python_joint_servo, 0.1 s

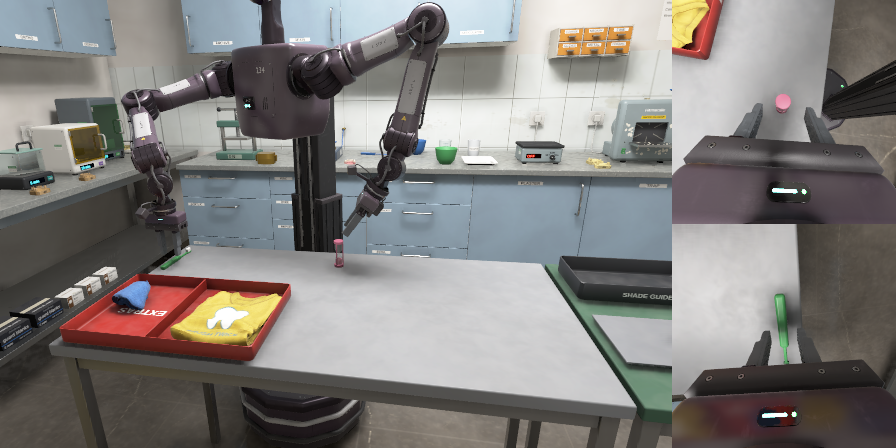R joints 75 25 -110 89 -64 -13 125, 430 -93 41, 0 -1 -100, 47 -88 0, 37. L joints 41 124 -126 130 1 19 19, 111 340 120, 34 -47 -82, -81 -58 0, 60. Torso joints 831. Base. Camera 975 1063 509, -71 -63 -32, -66 75 -2
right.servo_j([1.307, 0.432, -1.916, 1.555, -1.113, -0.234, 2.188])
right.gripper.move(0.037)
left.servo_j([0.724, 2.166, -2.206, 2.263, 0.025, 0.335, 0.330])
left.gripper.move(0.060)
torso.move(0.831)
base.move(0.000, 0.000, 0.000)

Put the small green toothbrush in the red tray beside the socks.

right.servo_j([1.284, 0.418, -1.927, 1.520, -1.088, -0.239, 2.169])
right.gripper.move(0.033)
